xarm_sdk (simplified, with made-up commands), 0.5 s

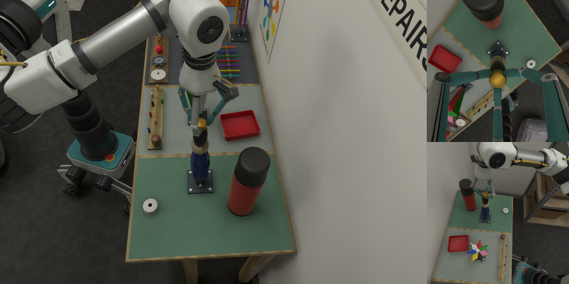R 649 -222 335, 0 0 -100, -80 -60 0, 26, tips 0 -20 199, 16 9 198, -17 10 199. Base. Camera 788 -625 911, -13 53 -84, 95 30 4
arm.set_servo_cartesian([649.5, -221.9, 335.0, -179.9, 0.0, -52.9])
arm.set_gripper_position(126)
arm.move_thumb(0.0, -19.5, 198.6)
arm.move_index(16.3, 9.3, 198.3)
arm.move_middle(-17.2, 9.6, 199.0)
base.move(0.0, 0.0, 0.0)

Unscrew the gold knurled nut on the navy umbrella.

arm.set_servo_cartesian([649.0, -222.0, 336.1, -179.9, 0.2, -79.6])
arm.set_gripper_position(156)
arm.move_thumb(0.0, -23.1, 198.9)
arm.move_index(19.2, 11.1, 198.9)
arm.move_middle(-20.3, 11.0, 199.5)
base.move(0.0, 0.1, 0.0)
